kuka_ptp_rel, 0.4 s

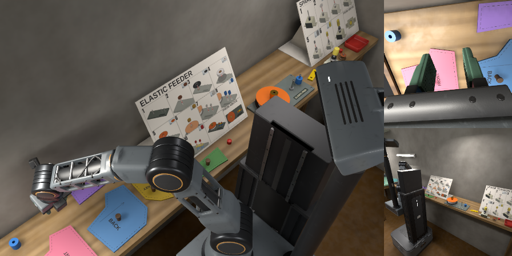R joints 50 23 94 -16 48 45, 369 -424 938, 2 -33 -94, -100 -8 1, 44. Torso joints 398. Base. Camera 457 259 1906, -45 -48 -75, -73 69 0

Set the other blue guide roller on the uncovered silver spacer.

PTP_REL {A1 -5.32, A2 15.71, A3 -19.05, A4 -1.56, A5 4.85, A6 7.44}
